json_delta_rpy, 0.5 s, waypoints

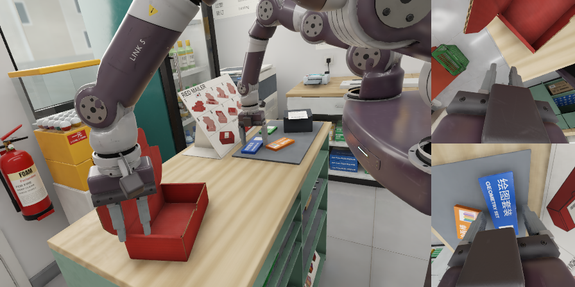R 396 -430 30, -3 1 -100, 96 -28 -3, 81. L 556 230 146, 8 0 -100, -86 -50 -7, 30. Base. Camera 304 557 432, 23 -90 -37, -97 -19 -14

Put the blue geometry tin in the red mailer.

{"right": {"position": {"x": 0.4, "y": 1.0, "z": -6.2}, "rotation": {"roll": -0.7, "pitch": -1.5, "yaw": 0.1}, "grip": 0.51}, "left": {"position": {"x": 0.4, "y": -0.8, "z": 0.3}, "rotation": {"roll": 0.1, "pitch": 0.1, "yaw": 0.0}}, "base": {"forward": 0.0, "left": -0.1, "turn_left": 0.0}}
